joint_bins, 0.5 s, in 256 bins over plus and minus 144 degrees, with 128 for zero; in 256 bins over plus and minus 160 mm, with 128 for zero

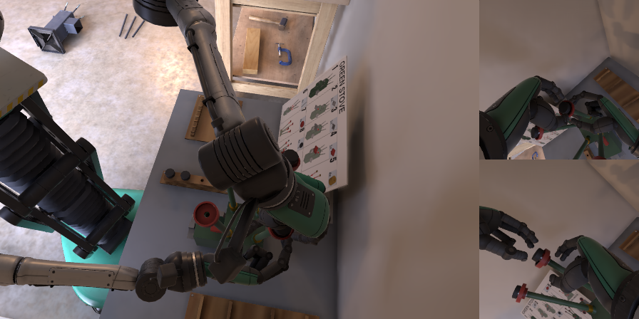R joints 37 -2 -44 45 145 -17 -22, 606 142 340, 13 99 6, 97 -12 -20, 39, tips 15 20 123, 23 75 125, 6 73 123, -10 42 62, -22 40 56. L joints 79 21 -76 64 49 -86 58, 619 135 419, -19 7 -98, -93 -32 16, 33, tips 15 -23 124, 23 -71 125, 6 -71 125, -10 -40 66, -21 -39 59. Torso joints 450. Base. Camera 633 -27 883, -26 42 -87, 84 55 2

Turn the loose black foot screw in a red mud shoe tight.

128 128 128 128 128 128 128 92 128 129 129 127 127 128 127 127 129 128 128 130 128 127 130 128 128 128 128 128 128 128 89 128 128 128 128 128 128 128 128 128 128 128 128 128 128 128 128 128 128 128
